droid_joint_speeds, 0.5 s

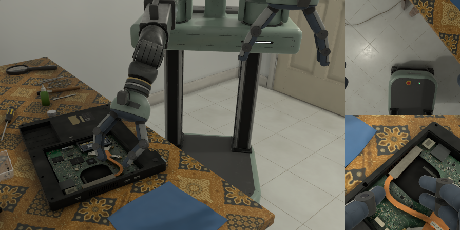R joints -2 80 119 -21 -40 108, 739 -200 41, 65 -21 -73, -14 -98 15, 40, tips 0 -29 146, 12 28 147, -12 28 147. L joints -3 107 237 0 -107 93, 678 132 264, 0 0 -100, 0 -100 0, 126, tips 0 75 145, 12 -74 147, -12 -74 147. Torso joints 559. Camera 1325 -6 465, -88 -10 -47, -12 99 0

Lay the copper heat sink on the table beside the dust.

[0.02, 0.01, 0.012, 0.07, 0.02, 0.03, 0.76, 0.000, 0.009, 0.000, 0.000, -0.011, 0.000, 0.000, -0.011, 0.000, 0.00, 0.00, 0.000, 0.00, 0.00, 0.00, 0.00, 0.000, 0.000, 0.000, 0.000, 0.000, 0.000, 0.000, 0.000, 0.000, 0.000]
